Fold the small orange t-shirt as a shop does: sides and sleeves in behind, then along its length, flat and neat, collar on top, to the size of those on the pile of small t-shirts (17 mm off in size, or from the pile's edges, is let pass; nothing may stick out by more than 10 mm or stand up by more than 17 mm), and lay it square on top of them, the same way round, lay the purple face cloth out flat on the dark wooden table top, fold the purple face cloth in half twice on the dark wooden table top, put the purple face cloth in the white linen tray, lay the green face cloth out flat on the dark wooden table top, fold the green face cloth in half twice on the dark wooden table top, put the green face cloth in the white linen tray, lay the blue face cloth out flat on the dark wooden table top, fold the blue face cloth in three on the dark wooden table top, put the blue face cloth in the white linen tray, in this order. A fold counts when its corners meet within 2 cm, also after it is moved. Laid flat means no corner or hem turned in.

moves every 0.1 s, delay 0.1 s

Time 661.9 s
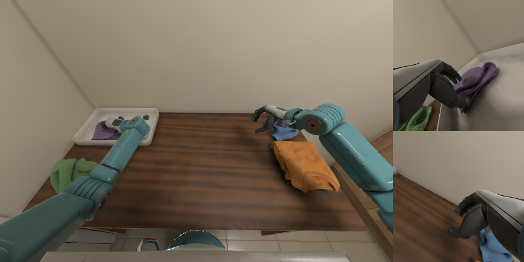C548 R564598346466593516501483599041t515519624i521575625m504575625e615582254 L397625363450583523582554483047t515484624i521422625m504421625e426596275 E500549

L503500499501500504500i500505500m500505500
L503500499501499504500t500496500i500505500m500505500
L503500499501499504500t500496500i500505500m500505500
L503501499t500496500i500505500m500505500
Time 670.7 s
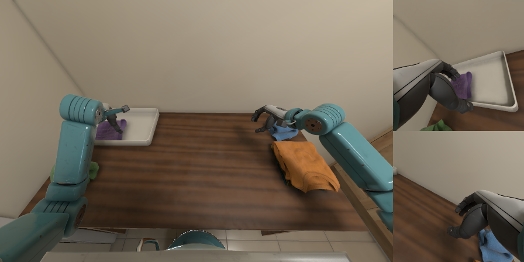C548 R564598346466593516501483599041t515519624i521575625m504575625e615582254 L417596347500598517557514419073t515497624i521409625m504409625e412598265 E500549

L497501503500501500500t500493500i500506500m500506500
L493502506500503501500t500488500i500511500m500511500e492496500
L488503511500504502500t500487500i500512500m500512500
L486505514499505502500t500488500i500512500m500512500
L485506515499505502500t500490500i500512500m500512500
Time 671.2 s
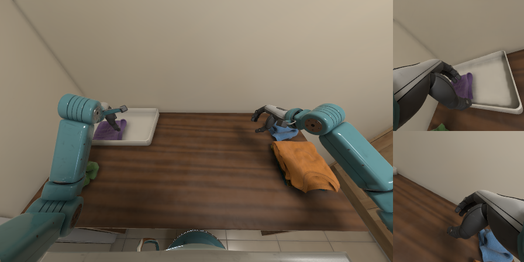C548 R564598346466593516501483599041t515519624i521575625m504575625e615582254 L414597350499599517554515417049t515485624i521421625m504421625e408596266 E500549

L485507515500506503500t500491500i500512500m500512500
L486509515500506503500t500491500i500512500m500512500
L486509514500506503500t500490500i500512500m500512500
L488509514500506502500t500490500i500506500m500505500
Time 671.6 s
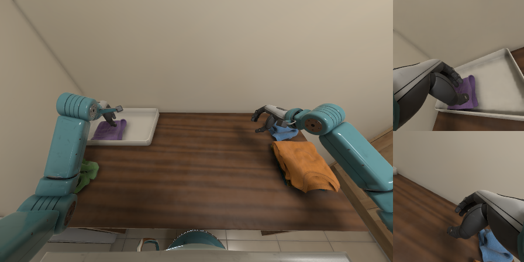C548 R564598346466593516501483599041t515519624i521575625m504575625e615582254 L408600356497599516546515413023t515474624i521436626m504436626e405594266 E500549

L488509514500505502500t500494500i500505500m500505500
L489510514500505503500t500497499i500505499m500503499
L489511514500506503500t500499500i500502500m500502500
L490512514500506502500t500497499i500502499m500501499
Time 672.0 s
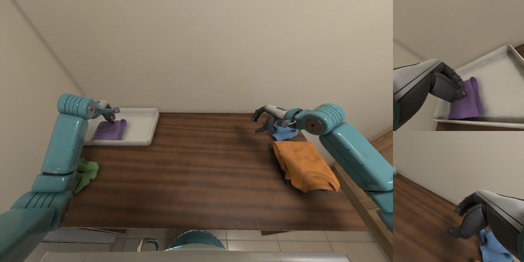C548 R564598346466593516501483599041t515519624i521575625m504575625e615582254 L403604362494599516538517409008t515466624i521444625m504442625e404592267 E500549

L491512514500505501500t501490497i499506498m500503499
L492513514500505500500t500499500i500499500m499500500
L491515513500505500500t500496499i500503499m500501500
L492516513501505500500t501491497i500506498m500503499
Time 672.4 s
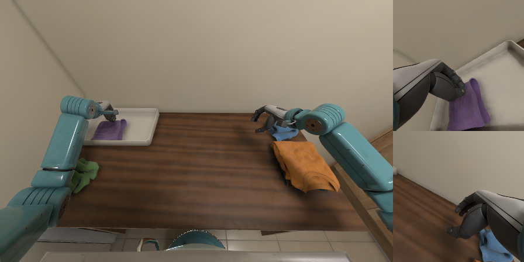C548 R564598346466593516501483599041t515519624i521575625m504575625e615582254 L399610368495599516531517406002t516461623i521446624m504444625e403590269 E500549

L493516512501504500500t500502500i500499500m501500500
L495513510500504500500t500497500i500501500m500501500
L496509508500503500500t499505502i500496501m500498501
L498505504
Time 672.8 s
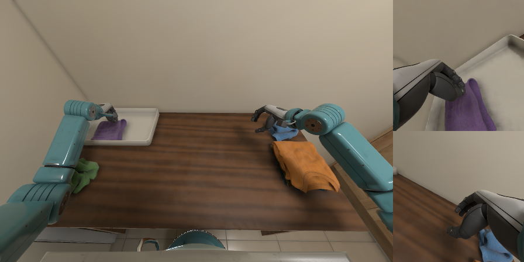C548 R564598346466593516501483599041t515519624i521575625m504575625e615582254 L397615372496599516526517405000t516460623i521447624m504445624e403589271 E500549

hold
hold
L500500500
hold
L500503500
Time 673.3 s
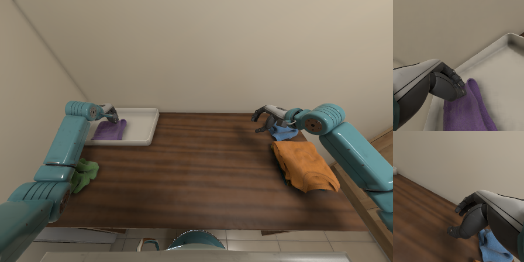C548 R564598346466593516501483599041t515519624i521575625m504575625e615582254 L396617373496599517525517405005t515463624i521443625m504444625e403589271 E500549

L500507500
L500511500
L500512500
L500512500
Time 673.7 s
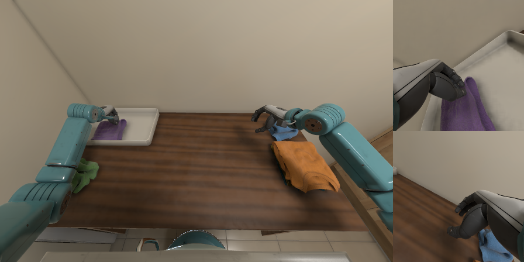C548 R564598346466593516501483599041t515519624i521575625m504575625e615582254 L396621373496599516525517405005t515463624i521443625m504444625e404590271 E500549

L500512500
L500511500
L500508500
L500506500
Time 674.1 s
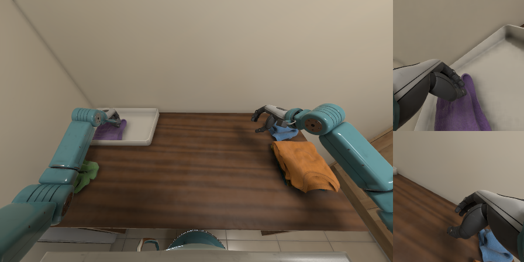C548 R564598346466593516501483599041t515519624i521575625m504575625e615582254 L396625373496599516525517405005t515463624i521443625m504444625e405591270 E500549

L500506500
L500505500
hold
hold
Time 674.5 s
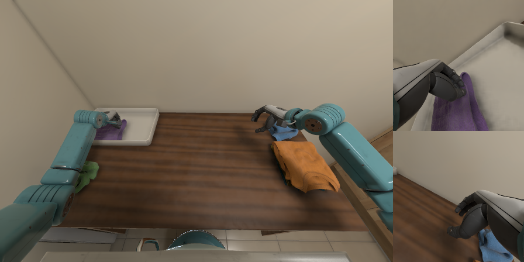C548 R564598346466593516501483599041t515519624i521575625m504575625e615582254 L396627373496599517525517405005t515463624i521443625m504444625e405591270 E500549

L500500500
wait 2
L500501501
L501501502
L502501504
L503500505
L503500505
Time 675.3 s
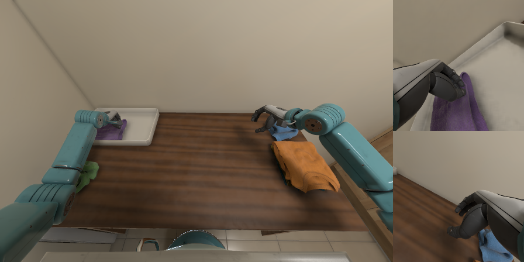C548 R564598346466593516501483599041t515519624i521575625m504575625e615582254 L396627374496599516525517405005t515463624i521443625m504444625e406591271 E500549

L502500505
L502500504
L502500503t501500500
L502500502
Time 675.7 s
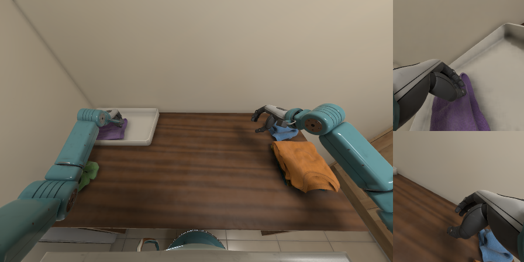C548 R564598346466593516501483599041t515519624i521575625m504575625e615582254 L397627376496599517525517405005t515463624i521443625m504444625e407590273 E500549

hold
hold
hold
L500493500
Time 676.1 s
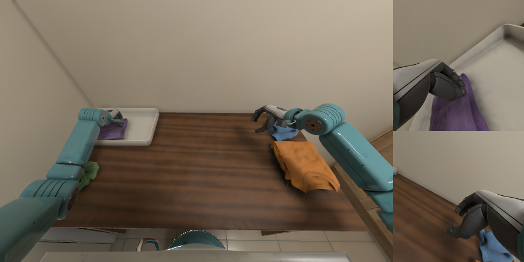C548 R564598346466593516501483599041t515519624i521575625m504575625e615582254 L398627377496599517525517405005t515463624i521443625m504444625e407590273 E500549

L500486500t500500501
L500482500501497500500
L501483499502494500500t500503500i500496500m500496500
L503487498504490501500t500509499i500491500m500491500
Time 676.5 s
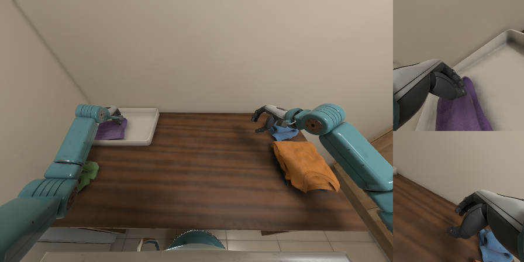C548 R564598346466593516501483599041t515519624i521575625m504575625e615582254 L398621377495598517527518405005t515464625i521443625m504443625e407589274 E500549

L505490497505487501500t500514499i500486500m500486500
L508492497506485501500t500517500i500483500m500483500
L510494496506485502500t500516500i500485500m500485500
L511495495505485502500t500510500
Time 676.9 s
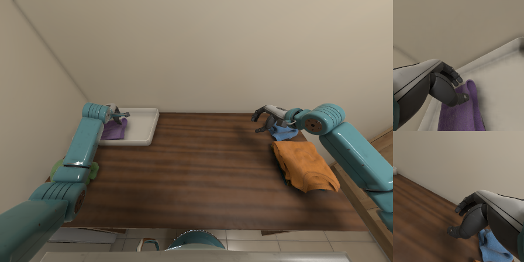C548 R564598346466593516501483599041t515519624i521575625m504575625e615582254 L401617375489596524546527415043t515482624i521424625m504424625e413594272 E500549

L510496495505485502500
L509496495506485501500
L509497495506485501500
L507498496506485502500
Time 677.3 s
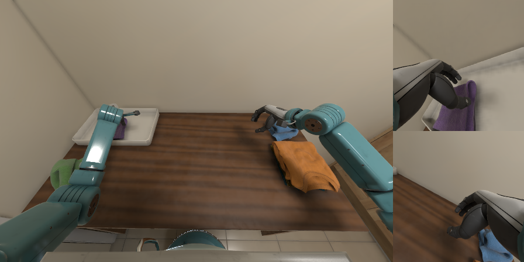C548 R564598346466593516501483599041t515519624i521575625m504575625e615582254 L404615373482594529563534430051t515486624i521420625m504420625e421597271 E500549

L505500497505485503500e514502503
L503502497504485504500e508498505
L502502498504486505500e504496507
L501503498504486505500
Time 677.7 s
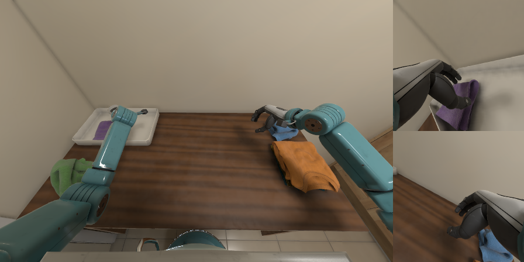C548 R564598346466593516501483599041t515519624i521575625m504575625e615582254 L405615372471591530574542447052t515486624i521420625m504420625e425597273 E500549

L501504498504486505500e508495509
L501505498504486505500e506493511
L500506498504485506500e509492513
L500509498504485506500
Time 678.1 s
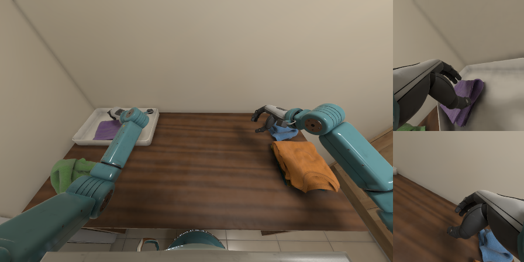C548 R564598346466593516501483599041t515519624i521575625m504575625e615582254 L405617371458586528580550466052t515486624i521420625m504420625e428595278 E500549

L501509499504486505500
L500507500503489504500
L500505499502492503500
L500503499501496502500
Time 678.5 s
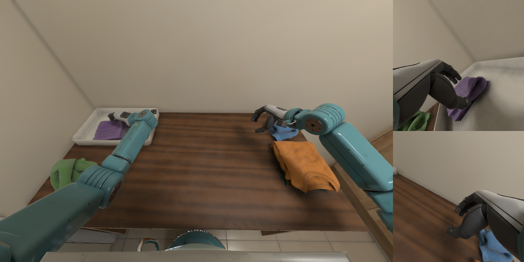C548 R564598346466593516501483599041t515519624i521575625m504575625e615582254 L405620371448582524580557482052t515486624i521420625m504420625e434591282 E500549

L500501500
hold
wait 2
L499501502500501500500
L499503505501503500500
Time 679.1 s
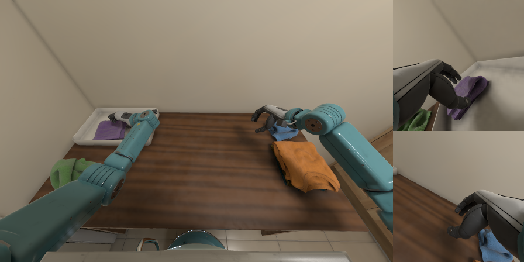C548 R564598346466593516501483599041t515519624i521575625m504575625e615582254 L405620371447581524580557483052t515486624i521420625m504420625e435591283 E500549

L497504509501506499500
L496504511501509499500
L494504511501509499500
L494504510501509500500
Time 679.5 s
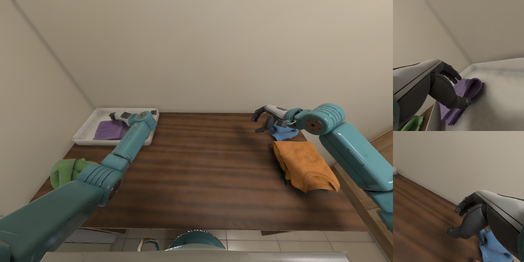C548 R564598346466593516501483599041t515519624i521575625m504575625e615582254 L403622375450581530579557476052t515486624i521420625m504420625e433591282 E500549

L493503510501509499500
L492503509501509499500
L491503508501507499500
L491503506501505500500
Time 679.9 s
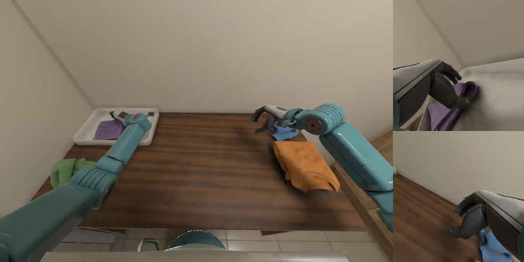C548 R564598346466593516501483599041t515519624i521575625m504575625e615582254 L400623379456582537576556467052t515486624i521420625m504420625e428592281 E500549

L490502506
L488502505
L487501504
L488501503
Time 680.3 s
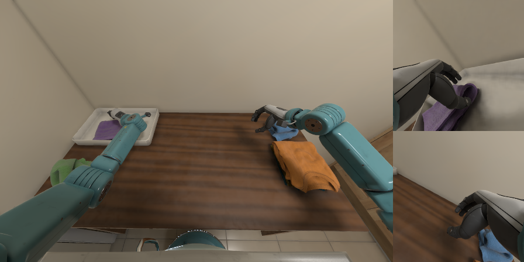C548 R564598346466593516501483599041t515519624i521575625m504575625e615582254 L396624381456581539575557465052t515486624i521420625m504420625e426590282 E500549

L488500503
L488500502
L489500501
L492500500
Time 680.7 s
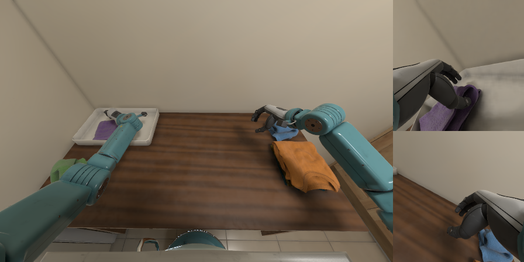C548 R564598346466593516501483599041t515519624i521575625m504575625e615582254 L391624382456581539575557465052t515486624i521420625m504420625e424589282 E500549

L496500500
hold
hold
L501499499500500501500t500497500i500502500m500502500
L502499498501500502500t500495500m500501500
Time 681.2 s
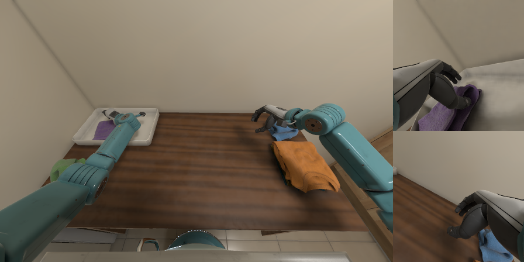C548 R564598346466593516501483599041t515519624i521575625m504575625e615582254 L390624382456581539575557466051t515486624i521420625m504420625e424589282 E500549

L503500498501500502500t500489499i500506500m500503500
L503500498501500502500t500496500i500504500m500504500
L503499499501500502500t500497500i500504500m500505500
L503499499501500502500t500498500i500504500m500505500
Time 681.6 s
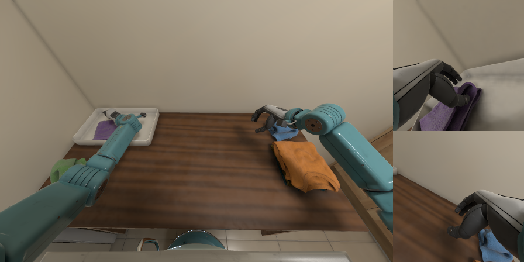C548 R564598346466593516501483599041t515519624i521575625m504575625e615582254 L391624382454579540573559466040t515479624i521425625m504424625e424590281 E500549

L503499499501500502500t500497500i500504500m500505500
L502500498501499502500i500504500m500505500
L502500498502499502500t500497500i500504500m500505500
L502500498502500502500t500495500i500506500m500505500
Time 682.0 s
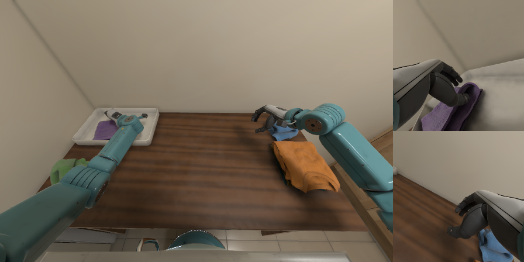C548 R564598346466593516501483599041t515519624i521575625m504575625e615582254 L392623381451577541572562468032t516477624i521430625m504430625e425591281 E500549

L503501499t500492500i500504500m500505500
L502502499500500501500t500495500i500506500m500505500
L503502499m500505500
L503502499t499497500i500504500m500505500
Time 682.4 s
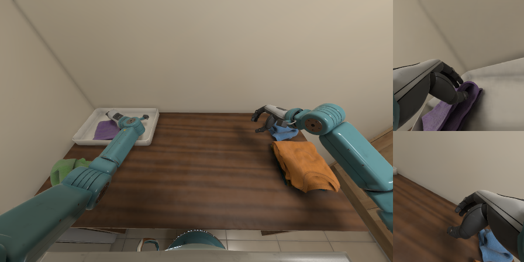C548 R564598346466593516501483599041t515519624i521575625m504575625e615582254 L393624381450576542571564469020t516470624i521435625m504436625e425591281 E500549

L502502499i500504500m500505500
L501502499t500497500i500504500m500505500
Lt500496500i500504500m500505500
L501501500i500504500m500505500
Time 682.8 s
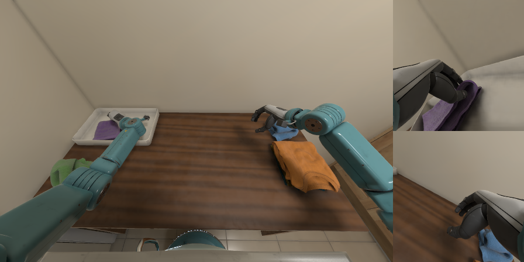C548 R564598346466593516501483599041t515519624i521575625m504575625e615582254 L393625380450576542570564469010t515467624i521441625m504443625e425591280 E500549

Lt500496500i500505500m500505500
Lt500496500i500505500m500505500
Lt500496500i500505500m500505500
Lt500495500i500506500m500506500
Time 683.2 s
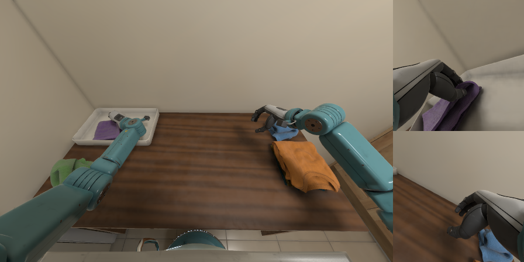C548 R564598346466593516501483599041t515519624i521575625m504575625e615582254 L394625380450576542570564469003t515464625i521446626m504448626e425591280 E500549

Lt500493499i500507498
Li500506498m500503498
Lt501483494i499510496m501507496
Lt502475491i498513494m501510495
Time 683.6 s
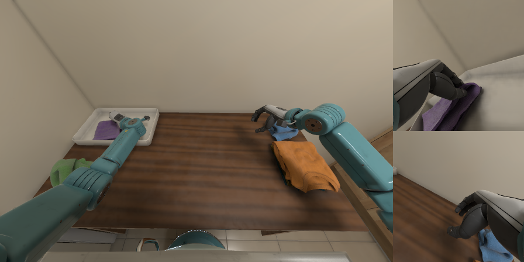C548 R564598346466593516501483599041t515519624i521575625m504575625e615582254 L394625380450576542570564469000t515466626i521450625m504450626e425591280 E500549

Lt503473490i498514494m501510495
L500499501
L501498502i500514494
L501496504
L501496505
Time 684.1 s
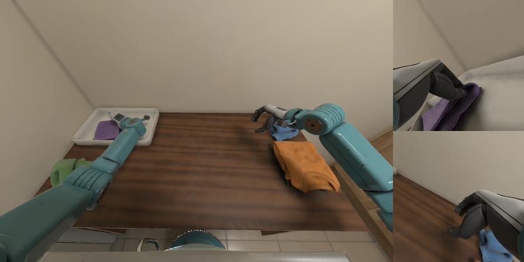C548 R564598346466593516501483599041t515519624i521575625m504575625e615582254 L394624381450576542570564469000t514466626i520451625m505451626e426591281 E500549

L502497506i495510495
L502499506
L501499505
Li496512494
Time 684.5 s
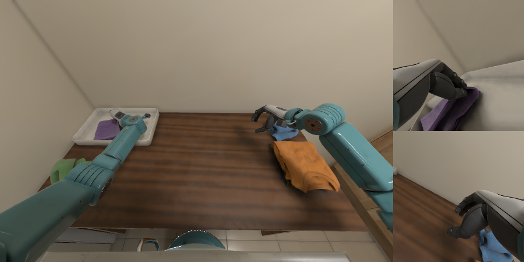C548 R564598346466593516501483599041t515519624i521575625m504575625e615582254 L394623383450576542570564469000t514465626i524452625m505451626e427589283 E500549

L500500500
hold
hold
hold
L499501500i495512495
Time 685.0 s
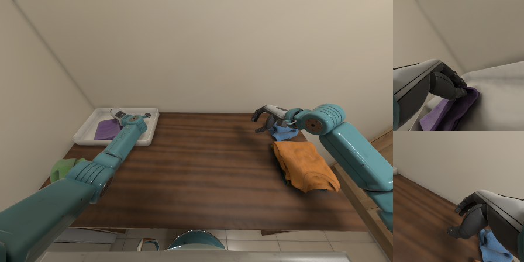C548 R564598346466593516501483599041t515519624i521575625m504575625e615582254 L394623383450576542570564469000t514465626i524452625m505451626e427589284 E500549

L499501501t503479493i496509497m499506497
L498501502499500499500t502492497i499498499m499496498
L498501502499500498500t502494499i502496500m499496499
L499501502499500498500t502501499i500488501m500491499
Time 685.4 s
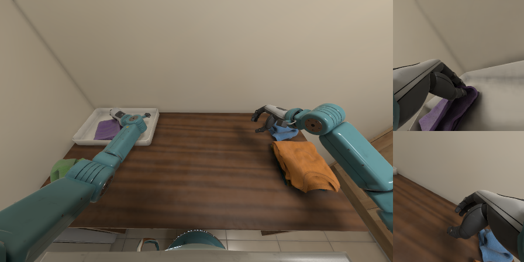C548 R564598346466593516501483599041t515519624i521575625m504575625e615582254 L394624384451577541571562468001t513463625i522447626m504447625e427588284 E500549

L500501501499500498500t502499499i500495500m500496500
L502500501499500498500t502506499i499491499m500492500
L503500501499500498500t501502500i500499499m500498500
L504499501499501498500t500507500i500495500m500494500
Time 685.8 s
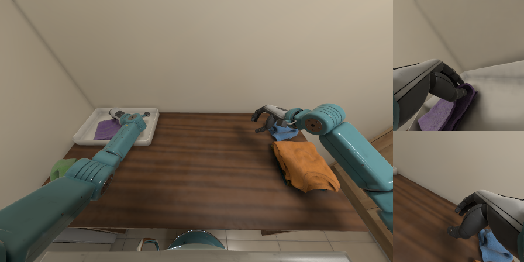C548 R564598346466593516501483599041t515519624i521575625m504575625e615582254 L394624384453579540573560467010t515465624i521439625m504440625e427588285 E500549

L506499500498501498500t500504500i500498500m500497500
L507499500498500498500t500509500i500493500m500492500
L509498499499500498500t500512500i500488500m500488500
L511496498499500498500t500511500
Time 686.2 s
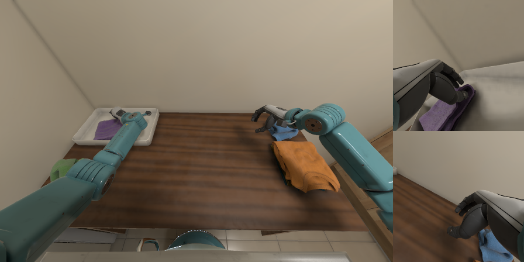C548 R564598346466593516501483599041t515519624i521575625m504575625e615582254 L397624384455581539574557466024t515472624i521434625m504434625e428588285 E500549

L512495497499500497500
L513493496498501497500
L513490495498501496500
L513484492498501496500
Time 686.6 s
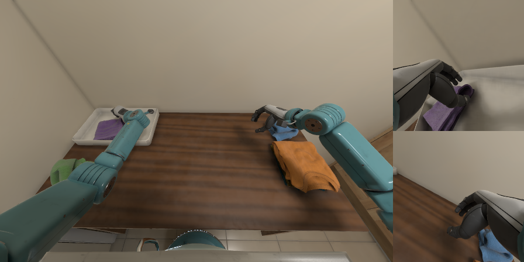C548 R564598346466593516501483599041t515519624i521575625m504575625e615582254 L403620382460584537577553463041t515481624i521425625m504425625e429590283 E500549

L512482491498501496500
L507488493498500498500
hold
hold
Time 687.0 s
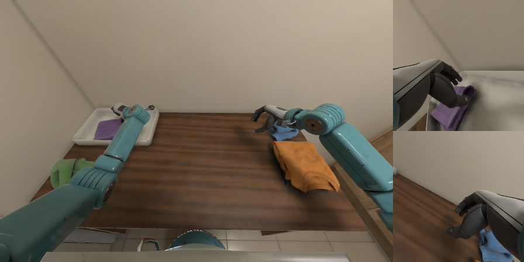C548 R564598346466593516501483599041t515519624i521575625m504575625e615582254 L406616380463586535578549462041t515481624i521425625m504425625e429592281 E500549

hold
hold
L502496496499502498500t500506500i500494500m500494500
L503492491497505497500t500508500i500492500m500492500e489506491
L504488486495509496500e485508486
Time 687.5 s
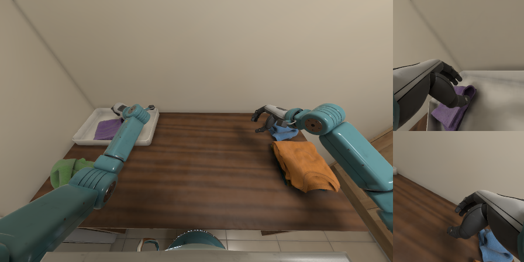C548 R564598346466593516501483599041t515519624i521575625m504575625e615582254 L407615379465587535578548460047t515484624i521422625m504422625e427593279 E500549

L506485482494511494500e484509484
L506484481494512493500
L506485481493512494500
L505486482493513495500
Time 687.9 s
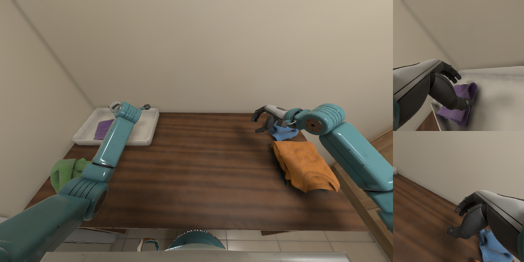C548 R564598346466593516501483599041t515519624i521575625m504575625e615582254 L409609371478592532574538444057t515489624i521417625m504417625e421596273 E500549

L505487483494513495500t500502500i500498500m500498500
L505488484494513495500t500508500i500492500m500492500
L504489484494513495500
L504489485495514495500
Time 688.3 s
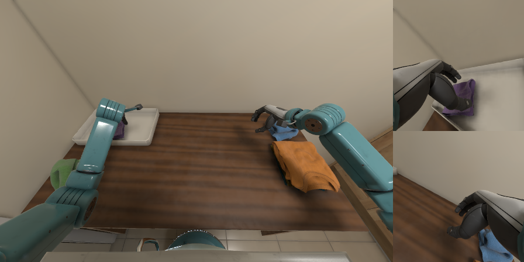C548 R564598346466593516501483599041t515519624i521575625m504575625e615582254 L412603364490596527564527428066t515494624i521412625m504413625e415597269 E500549

L504490486495513496500
L502492489495511497500
L502495493496508497500
L501497496
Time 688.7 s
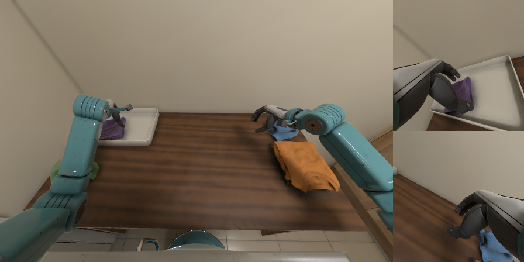C548 R564598346466593516501483599041t515519624i521575625m504575625e615582254 L414600358499598521551519416072t515497624i521410625m504410625e411596268 E500549

hold
hold
hold
L499496485499503499500
